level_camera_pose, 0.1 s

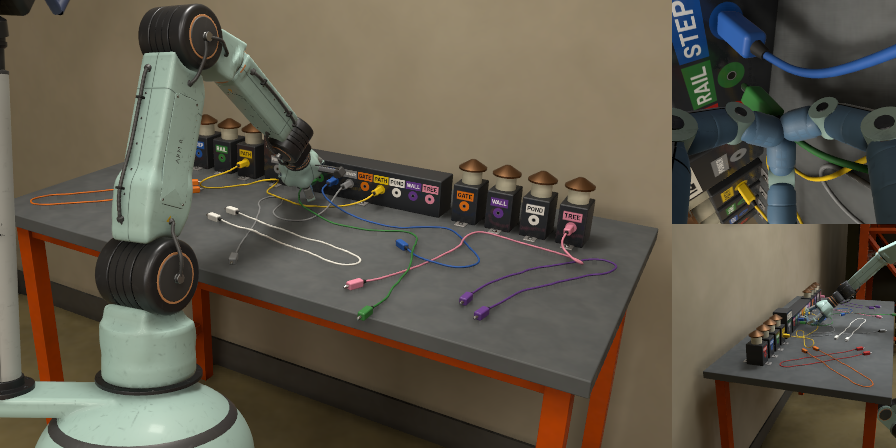R -58 545 1601, 10 64 76, -67 61 -43, 0, tips 0 -8 131, 8 1 134, -7 2 134. Base. Camera 582, 1 37 93, 100 -2 0
R485636650510564576433561457000t500500500i500500500m500500500 B500500500

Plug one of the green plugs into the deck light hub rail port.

R486636651511564576433561458011t500513491i476489476m522489478
